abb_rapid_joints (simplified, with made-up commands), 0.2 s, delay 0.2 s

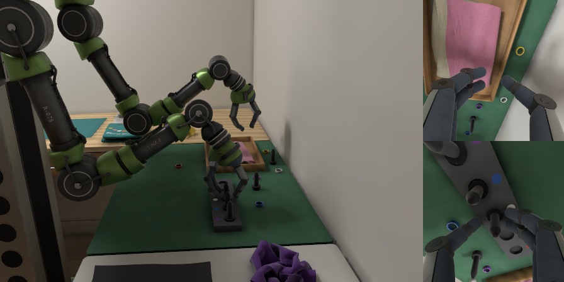R joints -10 6 115 -18 -84 -150, 536 -166 45, 2 6 -100, -92 39 0, 35, tips 0 -27 145, 12 26 146, -12 26 147. L joints -5 21 107 -10 -82 -168, 640 192 127, 12 0 -99, 98 16 12, 23, tips 0 20 145, 12 -19 146, -12 -20 146. Torso joints 554. Base. Camera 465 -1064 509, 3 94 -33, 100 -4 -2
T_ROB_R: MoveAbsJ [-10.1,5.8,114.8,-18.1,-84.3,-149.8], v10, fine, tool0;
T_ROB_R: g_MoveTo 35.5;
T_ROB_R: Set_thumb [0.0,-26.7,144.9];
T_ROB_R: Set_index [11.5,25.7,146.2];
T_ROB_R: Set_middle [-11.5,25.9,146.8];
T_ROB_L: MoveAbsJ [-4.9,21.0,107.1,-9.5,-82.0,-168.2], v10, fine, tool0;
T_ROB_L: g_MoveTo 22.7;
T_ROB_L: Set_thumb [0.0,20.3,145.2];
T_ROB_L: Set_index [11.5,-19.4,146.4];
T_ROB_L: Set_middle [-11.5,-19.5,146.2];
Set_torso [554.5];
Set_base [0.0,0.0,0.0];

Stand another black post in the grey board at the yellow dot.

T_ROB_R: MoveAbsJ [-10.1,7.6,117.1,-18.0,-88.1,-151.1], v80, fine, tool0;
T_ROB_R: g_MoveTo 35.0;
T_ROB_R: Set_thumb [0.0,-26.7,145.9];
T_ROB_R: Set_index [11.5,26.1,146.2];
T_ROB_R: Set_middle [-11.5,25.8,146.9];
T_ROB_L: g_MoveTo 23.1;
T_ROB_L: Set_thumb [0.0,21.1,144.9];
T_ROB_L: Set_index [11.5,-19.2,146.4];
T_ROB_L: Set_middle [-11.5,-20.2,146.1];
